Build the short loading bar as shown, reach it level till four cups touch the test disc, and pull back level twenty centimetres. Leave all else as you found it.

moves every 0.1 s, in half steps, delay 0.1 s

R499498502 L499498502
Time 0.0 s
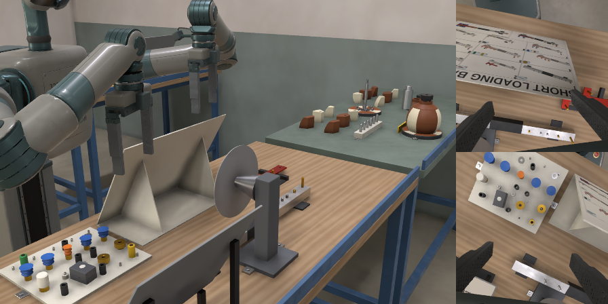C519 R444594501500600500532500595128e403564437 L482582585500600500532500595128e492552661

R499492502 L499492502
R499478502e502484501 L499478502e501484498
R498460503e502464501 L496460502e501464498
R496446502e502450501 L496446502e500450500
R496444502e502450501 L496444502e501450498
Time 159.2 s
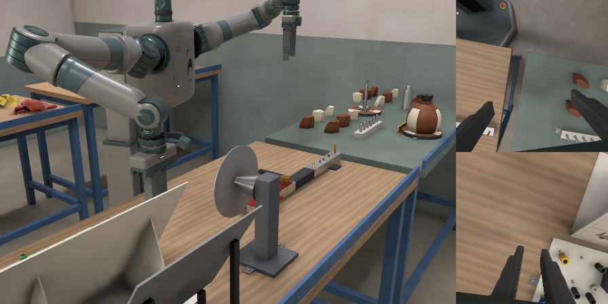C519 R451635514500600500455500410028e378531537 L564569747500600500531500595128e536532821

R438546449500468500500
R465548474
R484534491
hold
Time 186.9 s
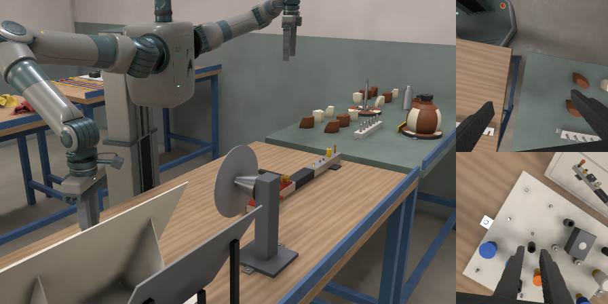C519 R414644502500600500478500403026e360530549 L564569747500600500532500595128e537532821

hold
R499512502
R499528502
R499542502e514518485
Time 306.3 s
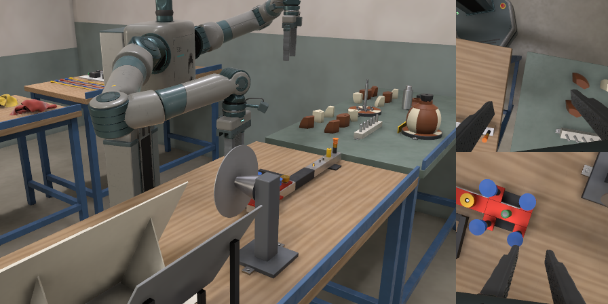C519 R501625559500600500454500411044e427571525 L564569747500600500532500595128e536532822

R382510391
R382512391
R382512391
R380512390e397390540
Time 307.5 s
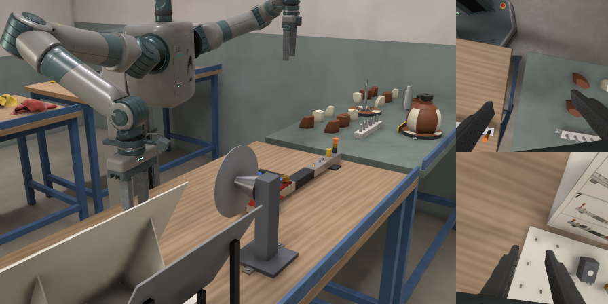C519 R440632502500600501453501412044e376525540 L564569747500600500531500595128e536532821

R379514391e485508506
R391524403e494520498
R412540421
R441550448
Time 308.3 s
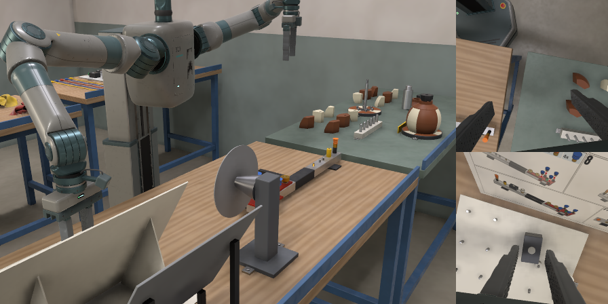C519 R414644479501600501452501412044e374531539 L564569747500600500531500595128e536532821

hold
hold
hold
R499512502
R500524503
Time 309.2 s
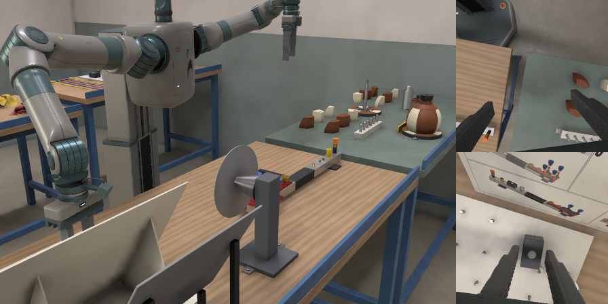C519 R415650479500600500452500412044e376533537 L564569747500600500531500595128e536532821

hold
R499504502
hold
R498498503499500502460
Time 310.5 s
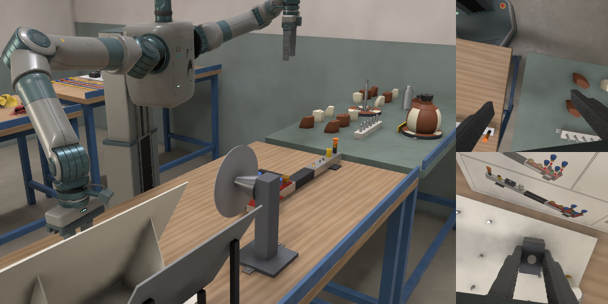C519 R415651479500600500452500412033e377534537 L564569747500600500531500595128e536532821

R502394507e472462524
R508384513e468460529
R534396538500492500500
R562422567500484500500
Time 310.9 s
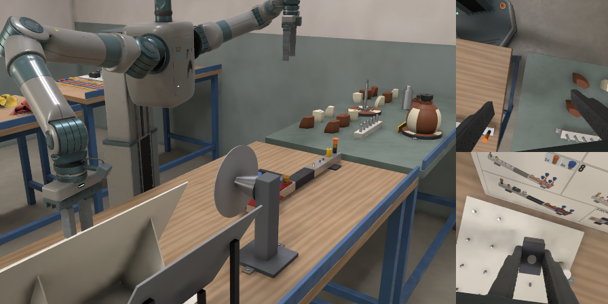C519 R415635480500600500452500412033e372527541 L564569747500600500531500595128e536532821

R589456592500478500500
R601478606503476500500
R609492612503474500500
R609496615503474500500e519510484
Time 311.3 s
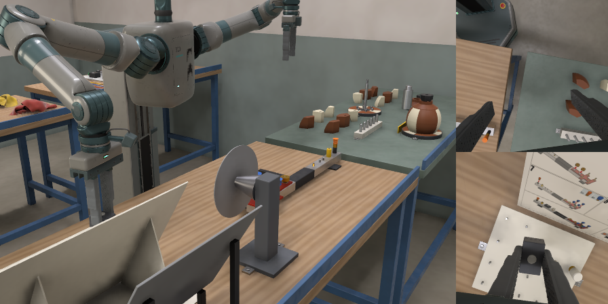C519 R428625493500600499462499407033e371521544 L564569747500600500531500595128e537532821

R609498615501474498500e524522478
R607496613501474498500e532534471
R607496613501472498500
R607496613501472498500
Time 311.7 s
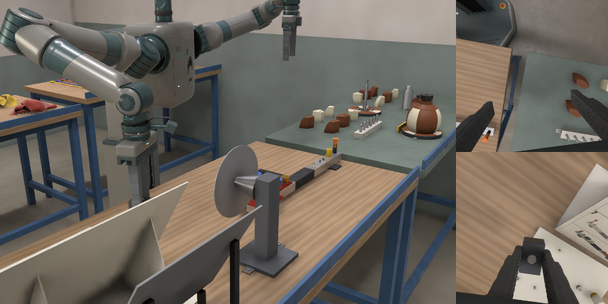C519 R447625512499600500477499403033e375523541 L564569747500600500532500595128e536532821

R607498613501474498500
R609496612501474498500
R609496612501474498500
R610496613501474498500
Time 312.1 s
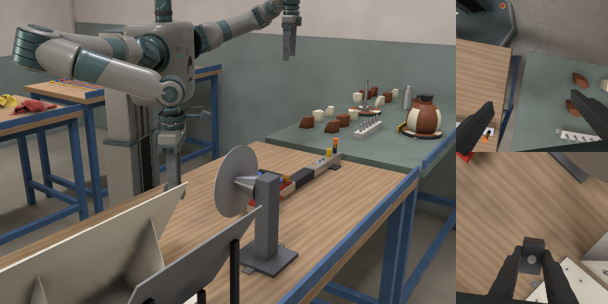C519 R466625531500600500493500400033e385533533 L564569747500600500531500595128e536532821

R607498613500474500500
R609498612500474500500
R609496612500474500500e659640482
R609496612500474500500
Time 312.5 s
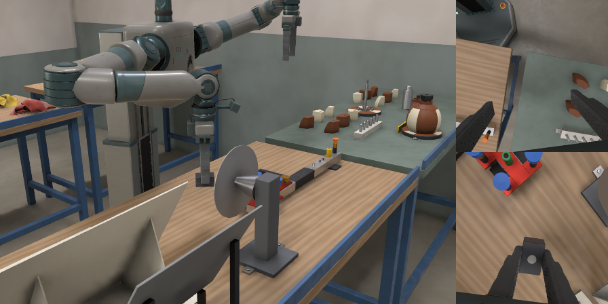C519 R485624550500600500509500400033e404555526 L564569747500600500531500595128e536532821

R609496615500474500500
R608496616500472500500e678574519
R607496613501472498500e677532528
R609494612501474498500e668494529
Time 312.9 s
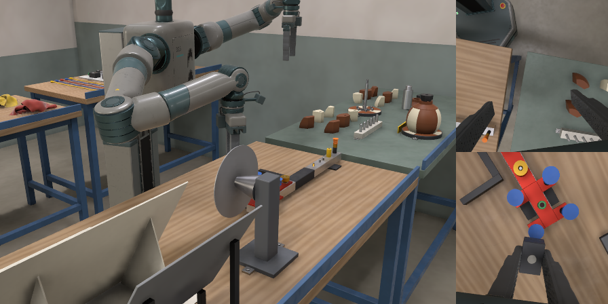C519 R504624569500600500524500403033e434575526 L564569747500600500531500595128e536532821

R609496612501474498500e664476535
R606496612501474498500e658474546
R606496612501474498500e654474558
R607494611501474498500e645480567
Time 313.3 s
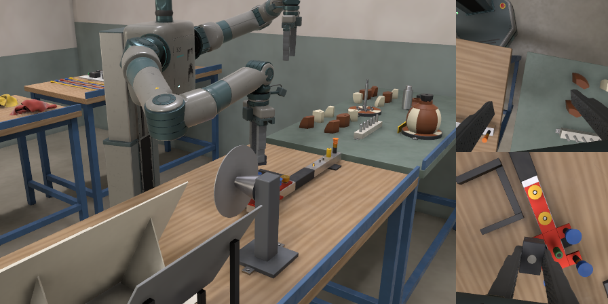C519 R524624589499600500540500408033e463573532 L564569747500600500531500595128e536532821

R607496611500474497500e641488579
R607496611500472497500e633474583
R606496612501472498500e625472589
R607494611501474498500
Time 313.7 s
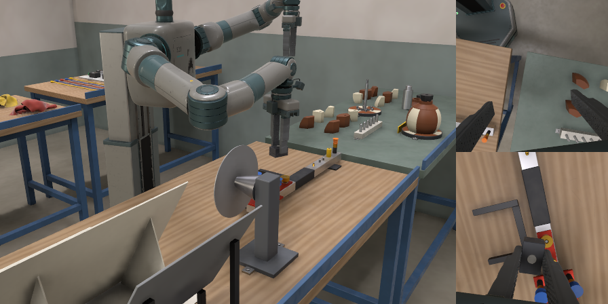C519 R543624608499600500554500416033e488570545 L564569747500600500531500595128e536532822

R607496611501474498500
R607496611500474497500
R607496611501474496500
R605498609502474497500
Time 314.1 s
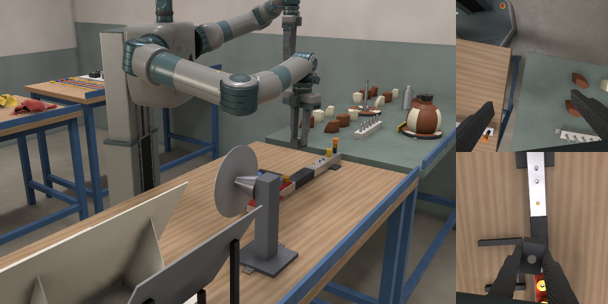C519 R562623627499600499566500425033e508566563 L564569747500600500531500595128e536532822

R599510602502476497500
R588528589501478498500
R562552561500484497500
R533570532
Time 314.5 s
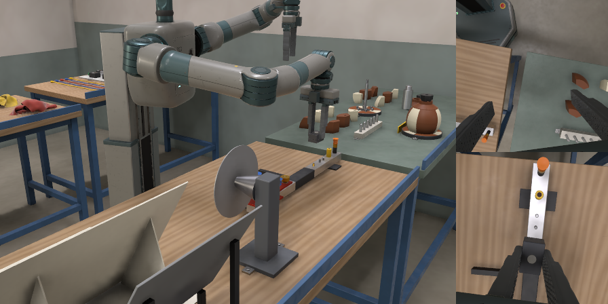C519 R580625645499600500577501436033e522565583 L564570747500600500531500595128e536532821

R510570510
R500554500
R498528499
hold
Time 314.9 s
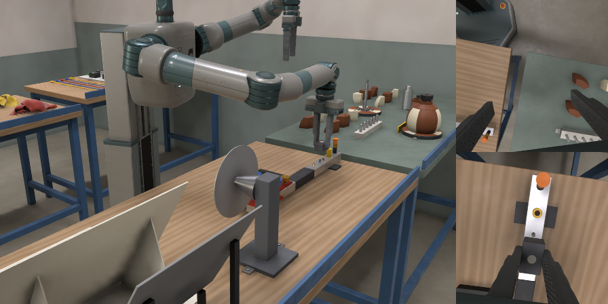C519 R584636649500600499579500439033e524571590 L564569747500600500531500595128e536532821

hold
hold
R496498499
hold
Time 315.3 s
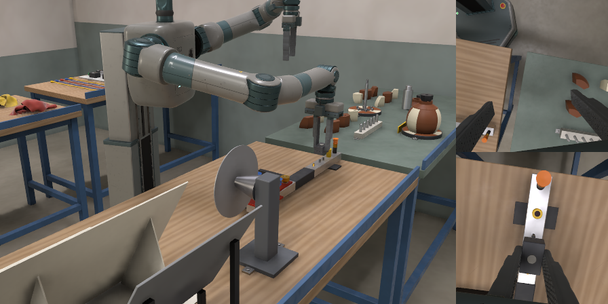C519 R584637650500600499579500439033e523572590 L564569747500600500531500595128e536532822

hold
hold
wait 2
R500508503
R505518506500498500500
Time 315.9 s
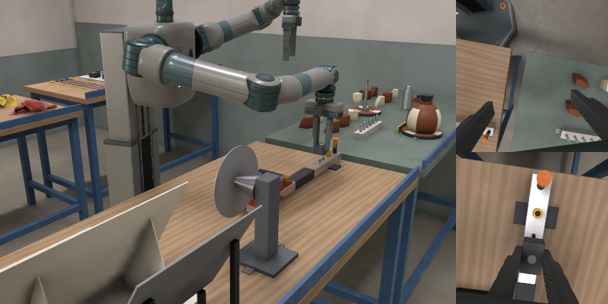C519 R584637649500600500579500439033e523572590 L564569747500600500532500595128e536532821

R504524508
R504524505
R500522503501500498500
R498522499
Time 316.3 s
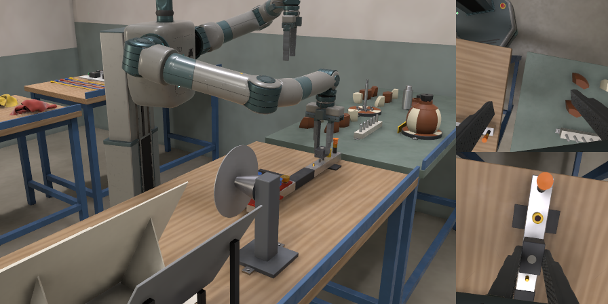C519 R585642651500600499580500439033e524573592 L564570747500600500531500595128e536532821

R498522499
R498522499
R497518500
R496514499
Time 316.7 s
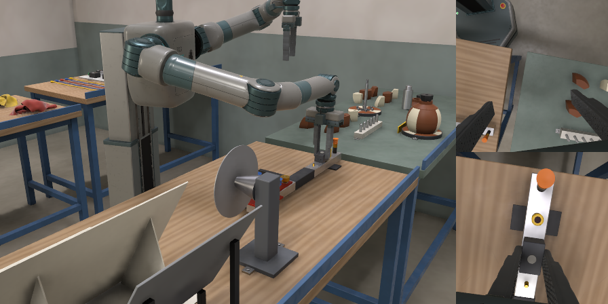C519 R586646651500600500580500439033e523576592 L564569747500600500532500595128e536532821

R496510499
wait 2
R497506498
R497502498
R497498498
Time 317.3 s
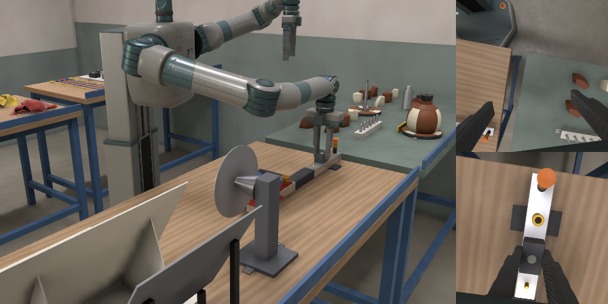C519 R585646651500600500580500439033e523576592 L564569747500600500531500595128e536532821

R497496498
R497494498
hold
hold
R497494498500500500521
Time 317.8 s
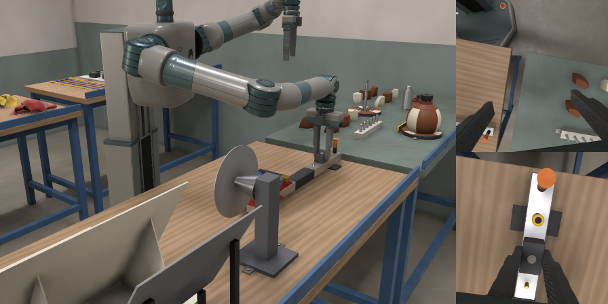C519 R585646651500600500580500439033e523576592 L564570747500600500531500595128e536532821

hold
hold
R497500500
R497490500
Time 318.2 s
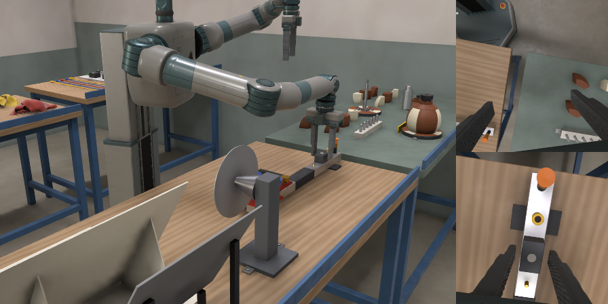C519 R585646651500600500579500439054e523576592 L564569747500600500532500595128e536532821

R497474500
R498450499
R498430499
R492414491
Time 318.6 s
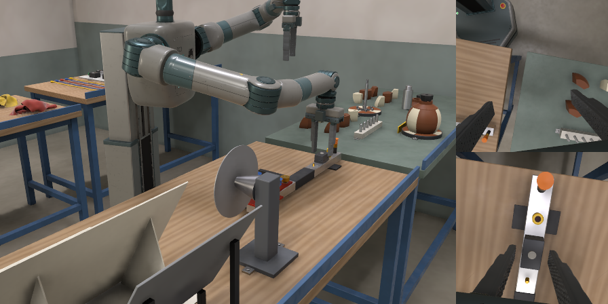C519 R585641651500600500580500439054e524574592 L564569747500600500531500595128e536532821

R476406479500498500500
R450420453500494500481
R419452424500492500500
R396484399500490500500
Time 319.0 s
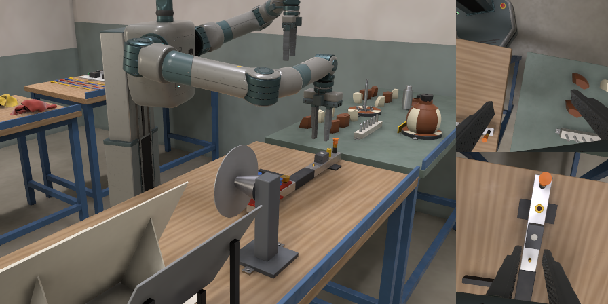C519 R581626647501600500581499441035e523566586 L564570748500600500531500595128e536532821

R383500387500488503500
R379506384500488503500
R378506386500488503500
R379506389500488503500
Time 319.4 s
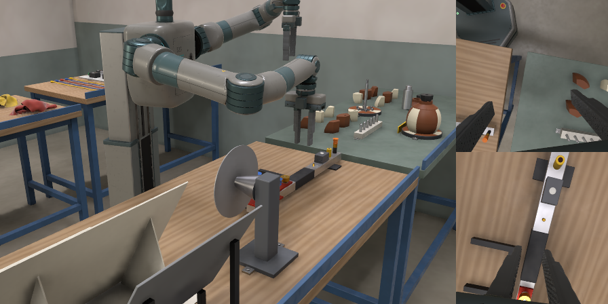C519 R562626628501600500584499446035e510567565 L564569747500600500532500595128e536532821

R380506387500488503500
R378508386500488503500
R379508384500488503500
R378506386500488503500
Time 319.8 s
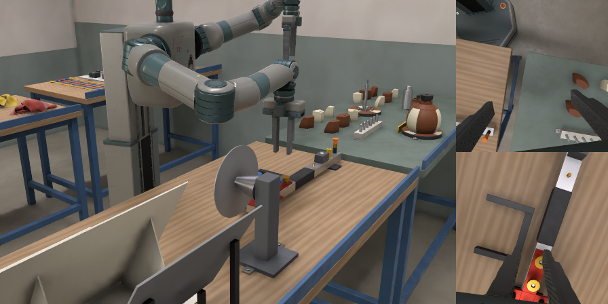C519 R542627609501600500588499453035e489567545 L564569747500600500531500595128e536532822

R378506386500488503500
R378506386499488502500
R380506387499488502500
R381506388499488502500
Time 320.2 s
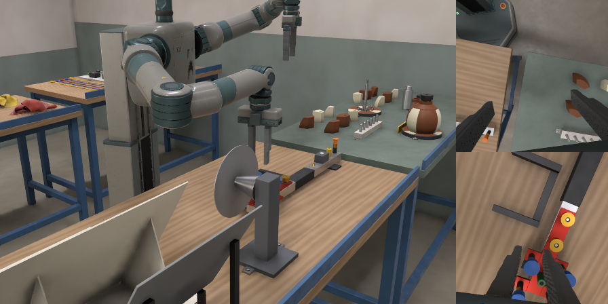C519 R521628589501600500591499459035e463566531 L564569747500600500531500595128e536532822

R380506387500488503500
R381506388500488503500
R381504388499488502500
R381504388500488500500
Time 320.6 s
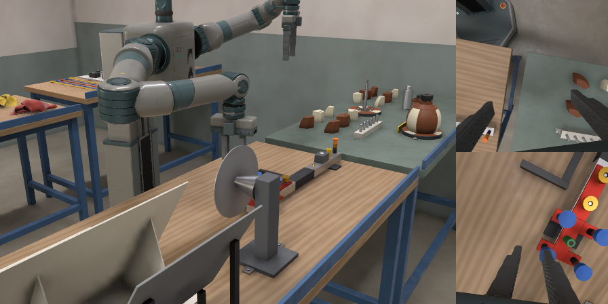C519 R501630570500600501594500466035e433562524 L564569747500600500531500595128e536532822

R381504388500488500500
R381504388499488502500
R381504388499488502500
R381504388499488502500
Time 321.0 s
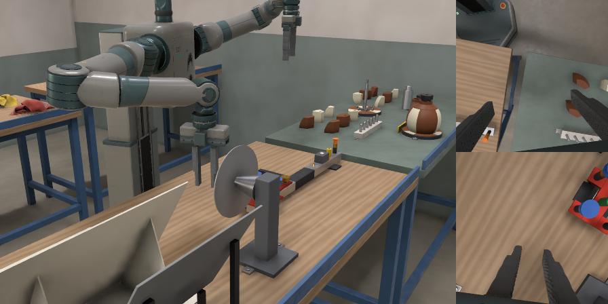C519 R481631550500600500596500473035e402553526 L564569747500600500531500595128e536532821

R383504389500488500500e375456546
R383504389498488499500
R383504389498488499500
R381504388499488502500
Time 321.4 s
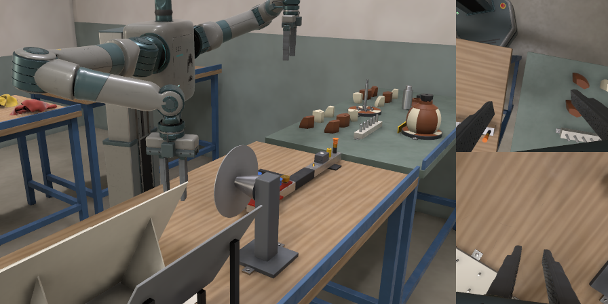C519 R461632531501600501598499480035e380545534 L564569747500600500531500595128e536532821

R381504388499488502500
R383504389499488502500e444480538
R381504388497488500500
R381504388497488500500
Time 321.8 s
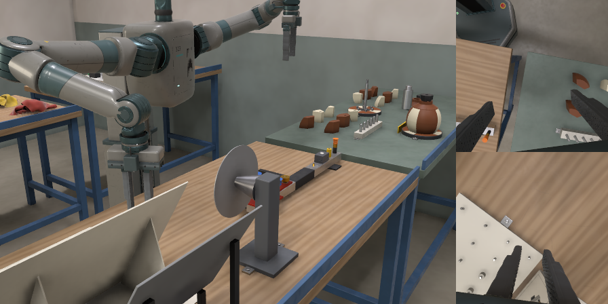C519 R441633511500600501599500487035e367539542 L564569747500600500531500595128e536532821

R381504388499488502500
R383504389499488502500e483502512
R383504389499488502500e491512506
R383504389497488500500
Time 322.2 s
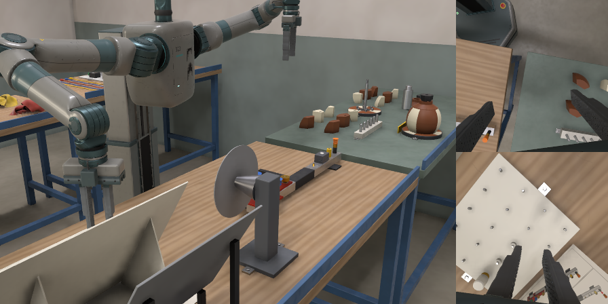C519 R420634492500600501600500494035e362538546 L564569747500600500531500595128e536532821

R383504389497488500500
R395514401497490500500
R414534418499492502500
R442546444499494502500
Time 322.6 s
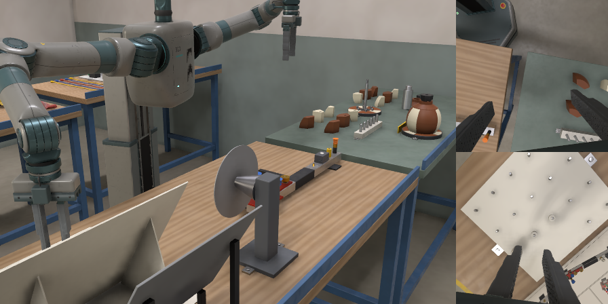C519 R401636474501600501600499501035e363540545 L564569747500600500531500595128e536532821

R467546470
R488534489
hold
hold
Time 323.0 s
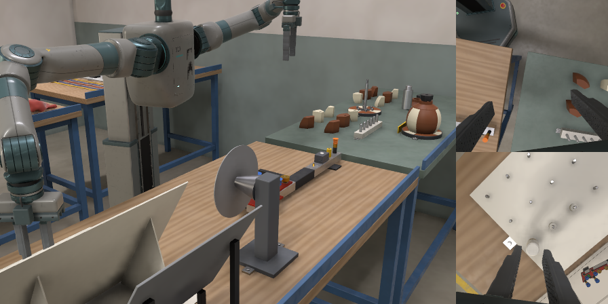C519 R395644468500600501600500503035e367544541 L564569747500600500531500595128e536532821

hold
hold
R499498502
R499504502e499506502
R499514504e501510498
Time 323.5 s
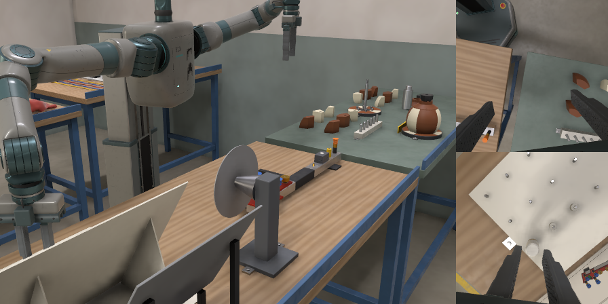C519 R395644468500600500600500503035e367544541 L564569747500600500531500595128e536532821

R500524507e501514498
R500530507e505512496
R501528506e507506498
R499524504498500499500
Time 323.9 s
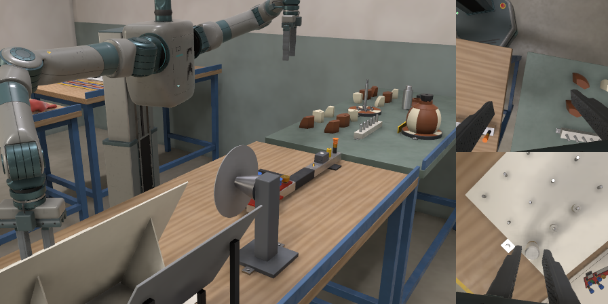C519 R395648468500600501600500503035e368546541 L564569747500600500531500595128e536532821

R498516503
hold
hold
hold
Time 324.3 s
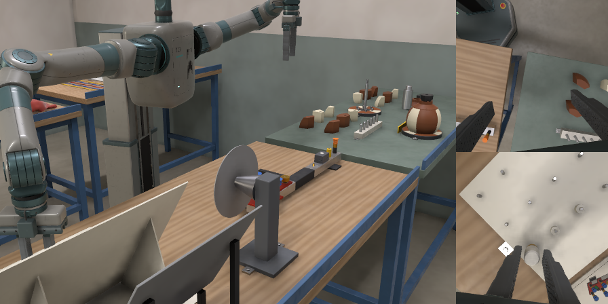C519 R395651469500600500600500503035e368547540 L564569747500600500531500595128e536532821

R499498502500500500465
hold
hold
hold
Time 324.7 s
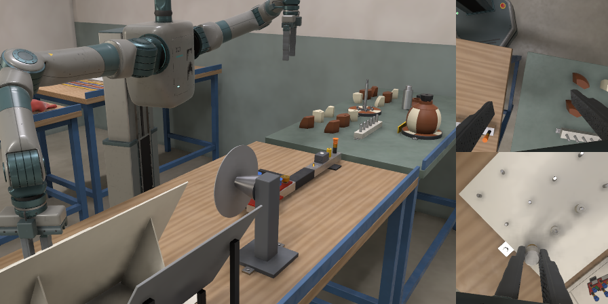C519 R395652468500600500600500503024e369547540 L564569747500600500531500595128e536532821

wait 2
R499480502
R499460502
R498432503
R499412504
R502390507500498500500e473472522
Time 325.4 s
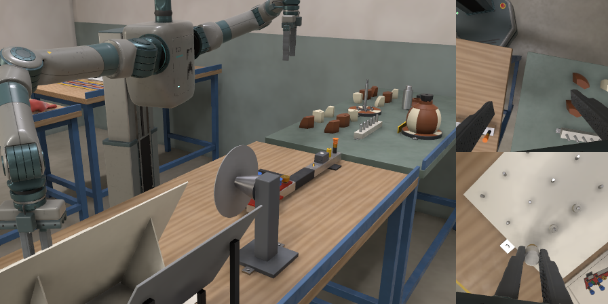C519 R395646468500600500600500503024e367545541 L564569747500600500532500595128e537532821

R514380515500496500500e473470522
R542400541500488500500e472470524
R573430572502478501500e475472524
R599462597500470500500e478482519
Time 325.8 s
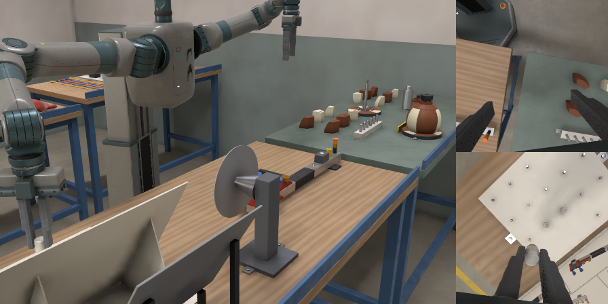C519 R398628471500600499600500505024e362540546 L564569747500600500531500595128e537532821

R613482610501466498500
R617492613501466498500
R616496615503466500500
R618498616503466500500e519504484
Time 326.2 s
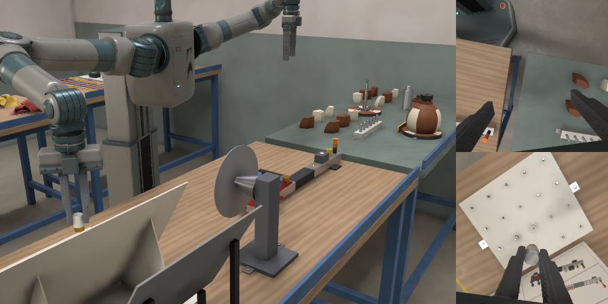C519 R416623487499600499597501524024e359536548 L564569747500600500531500595128e537532821

R618498616504466498500e527512478
R619498615502466497500e533518472
R617498613501464498500
R616496615501464498500
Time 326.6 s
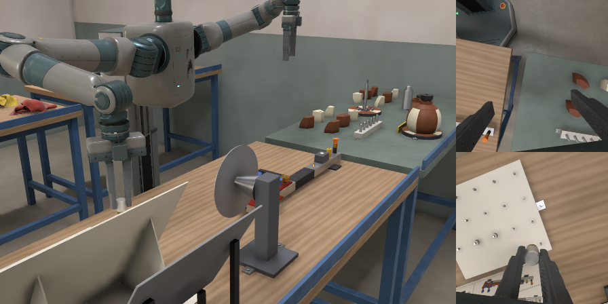C519 R436623507500600499590501543024e363537545 L564569747500600500531500595128e537532821

R616498615503464500500
R616496615503466500500
R617498613503466500500
R617496613501466498500
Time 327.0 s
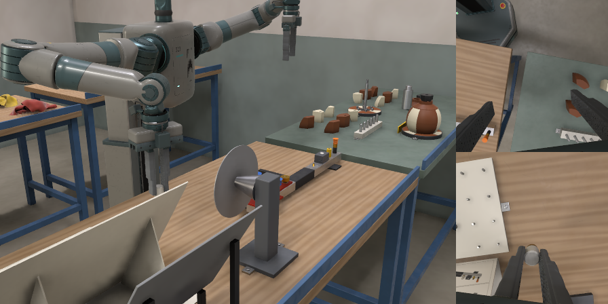C519 R457623526500600499579501561024e374541538 L564569747500600500531500595128e537532821

R617498613501466498500
R615496614501466498500
R616496612501466498500
R616496612501466498500e662556467
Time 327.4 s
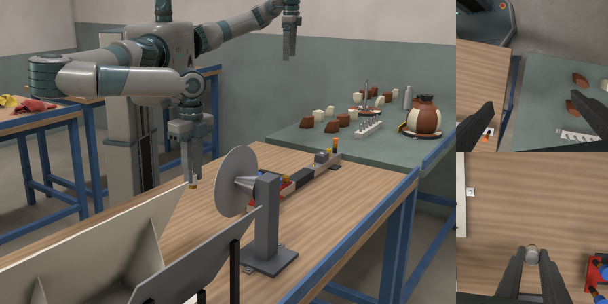C519 R477622545500600500565500576024e394549528 L564569747500600500531500595128e536532821

R616496612500466500500e672554477
R616496612500466500500e680548490
R616496612500466500500e686542505
R616496612500464500500
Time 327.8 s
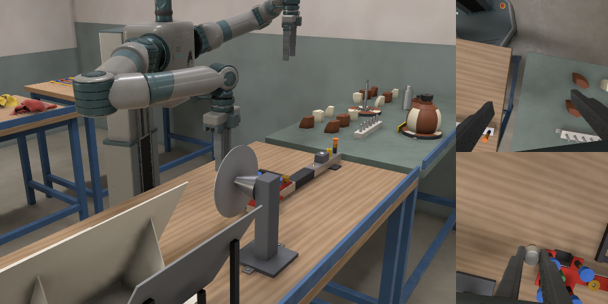C519 R498622564500600500549500587024e423558524 L564569747500600500532500595128e536532821

R615496614501464498500
R615496614501466498500
R613496613501466498500
R616496612501466498500
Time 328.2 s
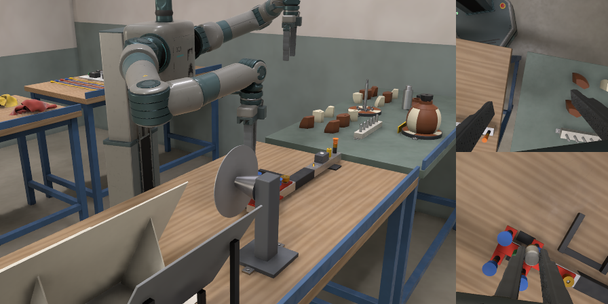C519 R518622583499600500529500596024e454564528 L564569747500600500531500595128e536532821

R614496611500466497500e657508578
R616498612500466497500
R614496611500466497500
R614496611501466498500
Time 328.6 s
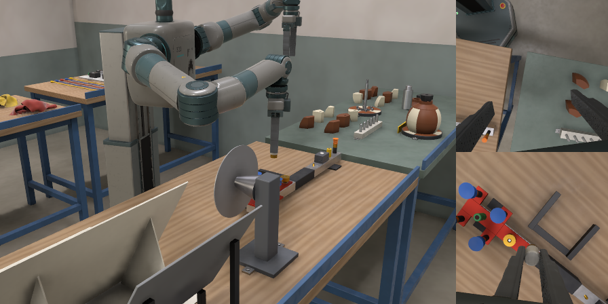C519 R538621602499600500509500600024e482567540 L564569747500600500531500595128e536532822

R614496611501466498500
R615496609500466497500
R614498608500466497500
R607510601500468497500
